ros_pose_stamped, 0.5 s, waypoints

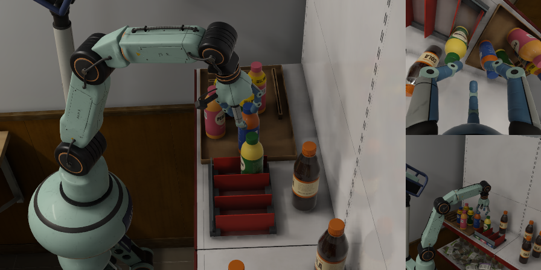R 459 -130 210, 22 12 -97, 4 99 13, 46, tips 0 -31 147, 27 16 147, -26 16 147. Base. Camera 393 -1190 1199, -3 71 -70, 100 -2 -6
pose: {position: {x: 0.4594, y: -0.1305, z: 0.2101}, orientation: {x: 0.026, y: 0.992, z: 0.063, w: 0.108}}
gripper: {position: 0.0459}
thumb: {thumb_x: 0.0000, thumb_y: -0.0312, thumb_z: 0.1468}
index: {index_x: 0.0268, index_y: 0.0157, index_z: 0.1467}
middle: {middle_x: -0.0263, middle_y: 0.0156, middle_z: 0.1468}
base: {forward: 0.0000, left: 0.0000, turn_left: 0.000}

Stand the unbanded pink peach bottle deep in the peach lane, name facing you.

pose: {position: {x: 0.4097, y: -0.0288, z: 0.2102}, orientation: {x: -0.274, y: 0.951, z: 0.105, w: 0.093}}
gripper: {position: 0.0458}
thumb: {thumb_x: 0.0000, thumb_y: -0.0313, thumb_z: 0.1469}
index: {index_x: 0.0269, index_y: 0.0158, index_z: 0.1467}
middle: {middle_x: -0.0266, middle_y: 0.0158, middle_z: 0.1469}
base: {forward: -0.0001, left: 0.0000, turn_left: 0.000}
